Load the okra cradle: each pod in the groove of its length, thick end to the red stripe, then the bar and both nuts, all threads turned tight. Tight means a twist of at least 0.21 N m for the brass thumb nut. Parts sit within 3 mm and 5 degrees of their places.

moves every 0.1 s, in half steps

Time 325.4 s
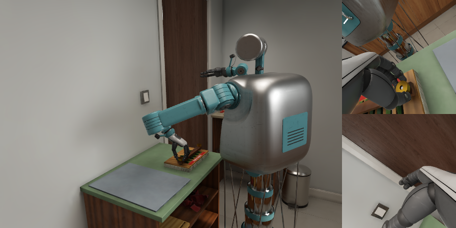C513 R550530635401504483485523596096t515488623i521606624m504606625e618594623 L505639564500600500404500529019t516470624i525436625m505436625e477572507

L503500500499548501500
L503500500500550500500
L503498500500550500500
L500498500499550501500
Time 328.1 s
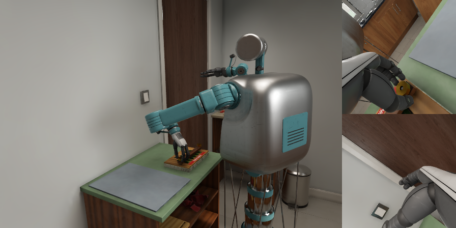C513 R550530635401503483485523596096t515488623i521606624m504606625e618594623 L506639564500600500438500579036t517479624i524428626m505427625e478574520

hold
hold
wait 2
L500478500499498501500t499505500i499494500m500495500
L500454500499494501500t499511500i499489500m500489500
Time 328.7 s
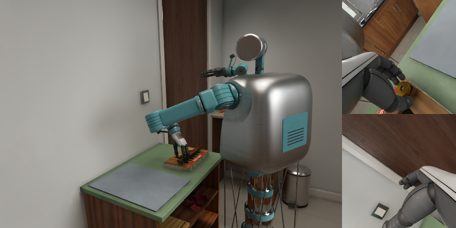C513 R550530635401503483485523596096t515488623i521606624m504606625e618594623 L506637564500600500438500578038t516480624i524427626m506427625e478573520

L499440499497482503500t499516500i500484500m500485500
L497438494496470504500m500488500e488468481
L496442493494464506500
L494448494493462504500
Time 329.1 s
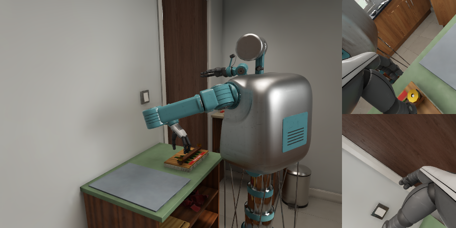C513 R550530635401503483485523596096t515488623i521606624m504606625e618594622 L505625563497600497424500565068t515495624i524412626m506412625e476567516

L493452493493462504500
L492456488493462504500
L489458486493462504500
L488460484491462503500
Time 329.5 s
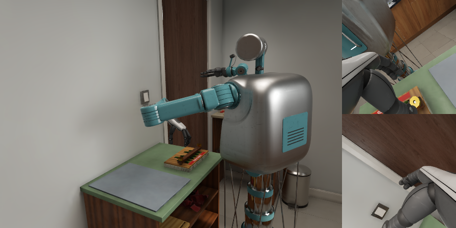C513 R550530635401503483485523596096t515488623i521606624m504606625e618594622 L504616561496600491411500545070t515496624i524411626m506411625e474563510

L484462480491462503500
L481464474491462503500
L477470470493462501500
L473478465493466501500
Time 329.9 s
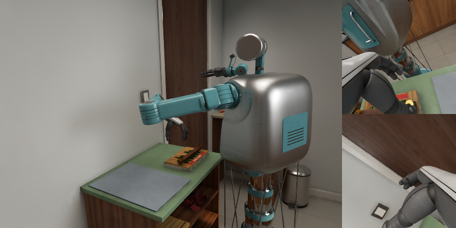C513 R550530635401503483485523596096t515488623i521606624m504606625e618594622 L499607555497599484401500515070t515496624i524411626m506411625e474558501

L474490464494474500500
L478500468494480500500
L485502481497488500500
hold
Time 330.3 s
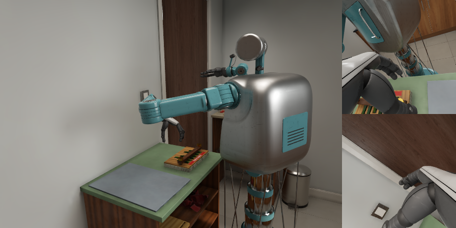C513 R550530635401503483485523596096t515488623i521606624m504606625e618594622 L495606548500598480400500499070t515496624i524411626m506411625e475556492

L500500500
hold
hold
hold
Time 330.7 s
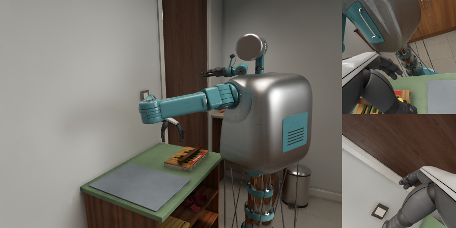C513 R550530635401503483485523596096t515488623i521606624m504606625e618594623 L495606548500598480400500499070t515496624i524411626m506411625e475556492

hold
hold
hold
hold
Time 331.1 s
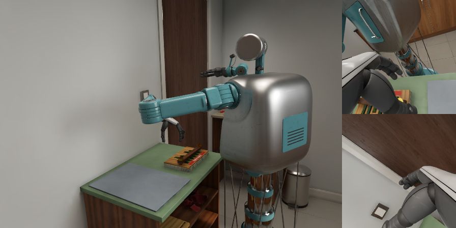C513 R550530635401503483485523596096t515488623i521606624m504606625e618594623 L495606548500598480400500500070t515496624i524411626m506411625e475556492

hold
hold
hold
hold
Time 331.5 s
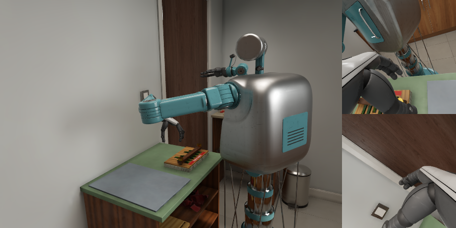C513 R550530635401503483485523596096t515488623i521606624m504606625e618594623 L495606548500598480400500500070t515496624i524411626m506411625e475556492

done
